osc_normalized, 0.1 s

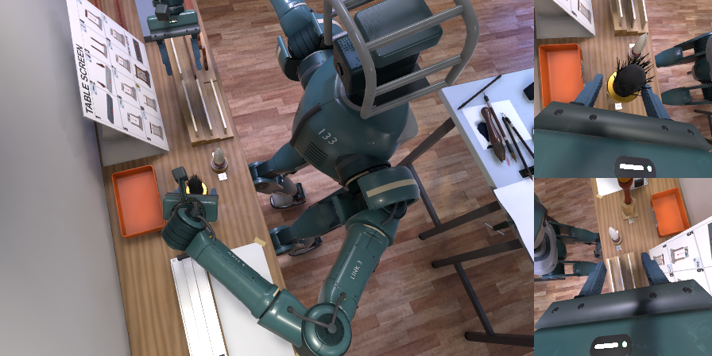R 380 -231 274, -1 61 -79, 100 0 -1, 61. L 424 63 184, -19 -59 -79, -95 31 -1, 68. Base. Camera 423 352 986, -20 -32 -92, -95 30 10

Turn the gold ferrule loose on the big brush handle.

[0.000, 0.000, 0.000, 0.000, 0.000, 0.000, -0.12, 0.002, -0.002, -0.001, -0.001, 0.002, -0.327, -0.24, 0.000, 0.000, 0.000]
